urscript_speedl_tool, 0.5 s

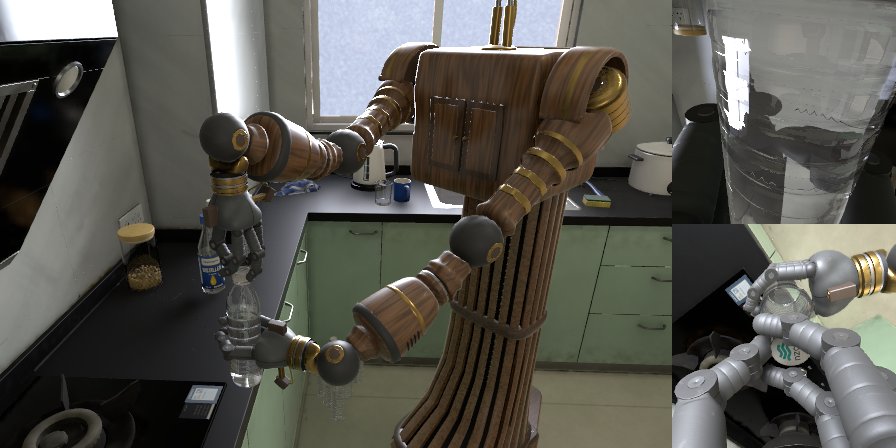R -175 392 727, 1 100 0, 84 0 -54, 25, tips 0 -17 145, 23 -12 139, 0 26 147, -23 -14 139. L -216 540 740, -93 0 38, -38 -1 -93, 0, tips 0 12 142, 23 -4 144, 0 -4 144, -23 -5 144. Camera 714, 0 39 92, 100 1 0

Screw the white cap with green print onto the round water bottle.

speedl(in_tool([0.005, 0.002, 0.004, 0.00, 0.00, 1.07]), a=5) # right
rq_move(235) # right
set_thumb([0.000, 0.000, 0.000]) # right
set_index([0.000, 0.000, 0.000]) # right
set_middle([0.000, 0.000, 0.000]) # right
set_ring([0.000, 0.000, 0.000]) # right
speedl(in_tool([0.000, 0.000, 0.000, 0.00, 0.00, 0.00]), a=5) # left
rq_move(255) # left
set_thumb([0.000, 0.000, 0.000]) # left
set_index([0.000, 0.000, 0.000]) # left
set_middle([0.000, 0.000, 0.000]) # left
set_ring([0.000, 0.000, 0.000]) # left
